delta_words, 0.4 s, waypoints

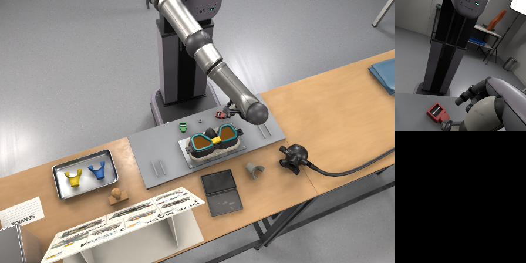R 169 1099 710, -42 90 6, 17 1 98, 18, tips 13 18 104, 13 60 105, 5 36 62, -8 34 55. Base. Camera 1163, 5 87 49, 100 -5 0

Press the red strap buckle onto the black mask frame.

R left 1 down 13 near 1 tipaway 1 cw 9 tipright 1t500500500i500500500m500500500r500500499 B500500500
